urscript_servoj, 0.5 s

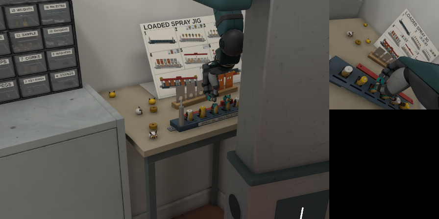R joints 0 87 126 -71 -5, 348 10 80, 0 -5 -100, 100 7 0, 17, tips 16 30 124, 23 64 126, 6 62 125. Torso joints 942. Base. Camera -693 450 551, 88 -23 -42, -27 -96 -2
servoj([0.0062, 1.5211, 2.2075, -1.2335, -0.0913])
rq_move(209)
set_thumb([0.016, 0.030, 0.124])
set_index([0.023, 0.064, 0.126])
set_middle([0.006, 0.062, 0.125])
set_torso([0.942])
set_base([0.000, 0.000, 0.0000])

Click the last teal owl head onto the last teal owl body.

servoj([0.0436, 1.5334, 2.2013, -1.2324, -0.1060])
rq_move(248)
set_thumb([0.018, 0.048, 0.118])
set_index([0.022, 0.053, 0.122])
set_middle([0.006, 0.055, 0.122])
set_base([0.000, 0.000, -0.0001])
